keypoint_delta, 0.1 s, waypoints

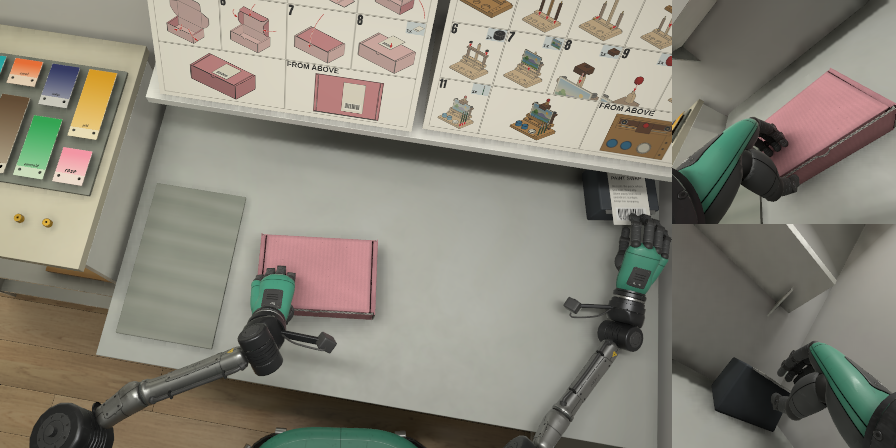R 595 1142 350, 24 40 88, 11 -92 39, 26, tips 15 27 124, 21 67 125, 4 67 125, -12 68 121, -28 70 109. L -96 1123 195, 0 100 3, -7 3 -100, 46, tips 15 -18 124, 21 -79 126, 4 -80 125, -13 -77 121, -28 -79 110. Base. Camera 2018, 0 95 30, 100 0 0

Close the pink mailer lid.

R500500502499504498501496502t500499499i500500500m500500500r500500500l500500500 L501512506497494476499506484t500503500i500500500m500501500r500498500l500498500 B500500500
